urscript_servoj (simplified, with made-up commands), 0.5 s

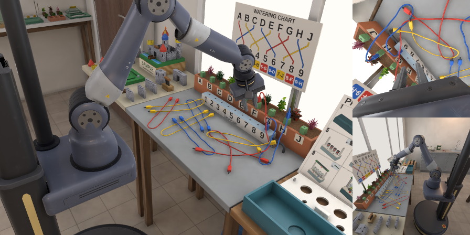R joints 17 39 79 13 40 -95, 616 -132 982, 40 4 -92, -86 36 -36, 26. Torso joints 518. Base. Camera -159 -787 1532, 48 70 -53, 83 -55 1
servoj([0.2928, 0.6835, 1.3859, 0.2341, 0.7031, -1.6551])
rq_move(195)
set_torso([0.518])
set_base([0.000, 0.000, 0.0000])

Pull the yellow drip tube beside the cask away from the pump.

servoj([0.2919, 0.7155, 1.4454, -0.1170, 0.6251, -1.9694])
set_base([0.000, 0.000, 0.0004])
